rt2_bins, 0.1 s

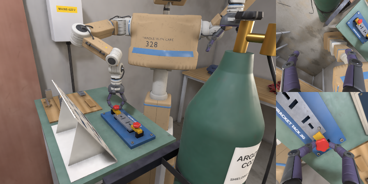R 254 -233 80, 0 0 -100, 11 -99 0, 31, tips 0 -24 146, 0 24 146. L 295 286 454, 0 0 -100, 0 -100 0, 126, tips 0 75 146, 0 -74 147. Base. Camera 1123 41 560, -91 -15 -39, -18 98 4

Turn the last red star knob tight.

0 128 128 128 128 128 83 222 128 128 128 128 128 128 128 128 128 128 128 128 0 128 128 128 128 128 128 128 128 128
